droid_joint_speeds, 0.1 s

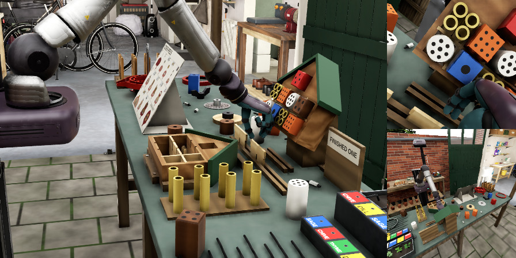R joints -16 53 -5 90 52 -7 -40, 676 121 97, 10 0 -100, 100 0 10, 18, tips 15 30 124, 23 63 125, 6 63 125, -10 40 66, -21 39 59. Torso joints 784. Base. Camera 158 -1192 561, 23 92 -31, 97 -23 2

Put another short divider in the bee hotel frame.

[0.20, 0.30, 0.27, -0.15, -0.24, -0.21, 0.07, 0.82, 0.000, 0.000, 0.000, 0.000, 0.000, 0.000, 0.000, 0.000, 0.000, 0.000, 0.000, 0.000, 0.000, 0.000, 0.000, 0.000, 0.000, 0.000, 0.00]
